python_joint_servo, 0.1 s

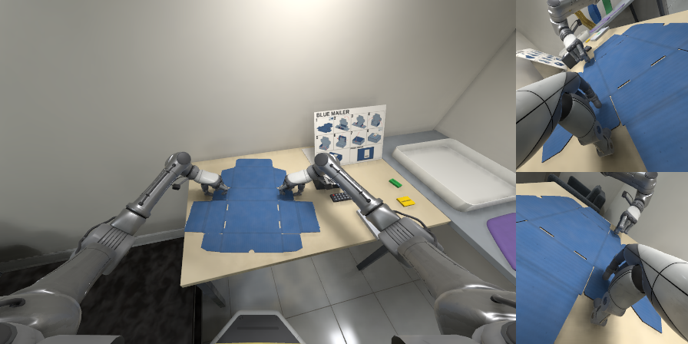R joints 36 32 -30 82 86 -74 -62, 636 -146 9, 0 17 -98, 0 98 17, 23, tips 15 23 123, 17 78 124, 7 47 80, -11 43 72. L joints 33 32 -22 81 83 -80 -65, 636 190 9, 0 -17 -99, 0 99 -17, 26, tips 15 -20 123, 17 -77 123, 7 -47 80, -11 -43 71. Torso joints 764. Base. Head 0 45. Camera 136 1 665, 71 0 -71, 0 -100 0
right.servo_j([0.630, 0.557, -0.523, 1.432, 1.494, -1.298, -1.076])
right.gripper.move(0.023)
right.move_thumb(0.015, 0.023, 0.123)
right.move_index(0.017, 0.078, 0.124)
right.move_middle(0.007, 0.047, 0.080)
right.move_ring(-0.011, 0.043, 0.072)
left.servo_j([0.583, 0.551, -0.391, 1.419, 1.456, -1.404, -1.139])
left.gripper.move(0.026)
left.move_thumb(0.015, -0.020, 0.123)
left.move_index(0.017, -0.077, 0.123)
left.move_middle(0.007, -0.047, 0.080)
left.move_ring(-0.011, -0.043, 0.071)
torso.move(0.764)
base.move(0.000, 0.000, 0.000)
head.move(0.000, 0.785)

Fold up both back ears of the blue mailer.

right.servo_j([0.625, 0.569, -0.513, 1.421, 1.509, -1.306, -1.097])
right.gripper.move(0.022)
right.move_thumb(0.015, 0.024, 0.123)
right.move_index(0.016, 0.078, 0.124)
right.move_middle(0.007, 0.047, 0.081)
right.move_ring(-0.011, 0.044, 0.071)
left.servo_j([0.585, 0.533, -0.399, 1.416, 1.450, -1.393, -1.133])
left.gripper.move(0.011)
left.move_thumb(0.016, -0.026, 0.123)
left.move_index(0.017, -0.078, 0.123)
left.move_middle(0.007, -0.047, 0.079)
left.move_ring(-0.011, -0.043, 0.072)
base.move(0.000, 0.000, -0.001)
